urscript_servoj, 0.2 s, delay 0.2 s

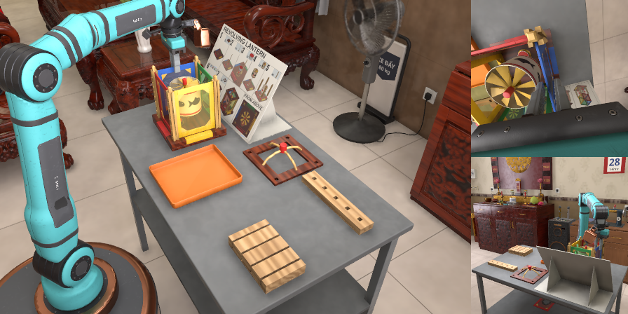R joints -12 4 92 0 84 34, 689 129 212, 0 0 -100, 37 93 0, 18. Base. Camera -209 -936 918, 58 51 -63, 65 -76 -1
servoj([-0.2034, 0.0733, 1.6006, -0.0028, 1.4691, 0.5864])
rq_move(212)
set_base([0.000, 0.000, 0.0000])

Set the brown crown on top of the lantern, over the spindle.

servoj([-0.1880, 0.0692, 1.5573, -0.0028, 1.5166, 0.5709])
set_base([0.000, 0.000, 0.0001])
